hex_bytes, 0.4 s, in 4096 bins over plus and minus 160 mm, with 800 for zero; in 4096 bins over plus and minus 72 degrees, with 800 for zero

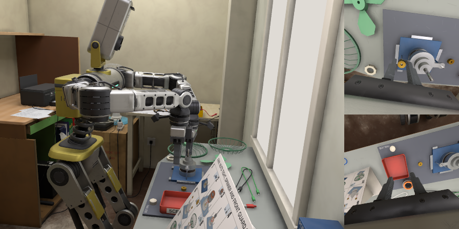R 36 402 977, 0 100 0, 10 0 99, 45. L 95 492 1249, 0 100 0, -22 0 -97, 28. Base. Camera 579, 1 25 97, 100 -4 0

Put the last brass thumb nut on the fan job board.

80080080080080080097D7FD8008007FE80DD53BF5800800800
